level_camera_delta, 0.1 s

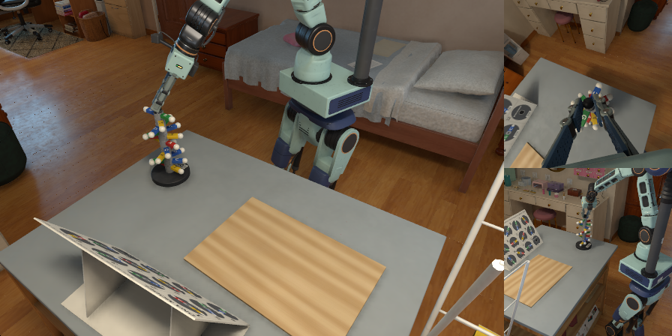R -290 520 968, -55 83 -5, -9 0 100, 24. Base. Camera 1641, -1 63 78, 100 2 0

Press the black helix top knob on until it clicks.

R501498499500500500512 B500500500
